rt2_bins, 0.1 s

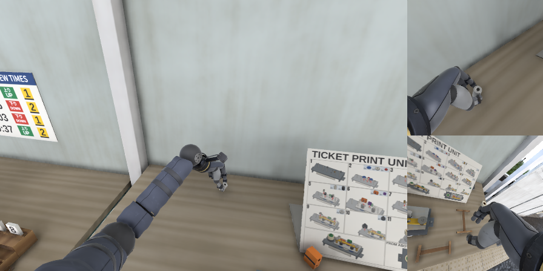R 486 -294 1134, 0 0 -100, 100 -9 0, 36, tips 15 21 125, 23 72 125, 6 73 125, -10 40 66, -21 39 59. L 657 373 887, 7 -33 -94, -98 -20 0, 7, tips 15 -32 124, 15 -62 125, 7 -45 63, -10 -42 56, -22 -42 51. Base. Head 38 26. Camera 134 57 1410, 70 55 -45, 62 -79 -1

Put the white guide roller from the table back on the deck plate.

0 128 128 128 128 128 128 158 128 128 128 128 128 128 128 128 128 128 128 128 128 128 128 128 128 129 115 125 128 255 128 128 128 128 128 128 128 128 128 128 128 128 128 128 128 128 128 128 128 128
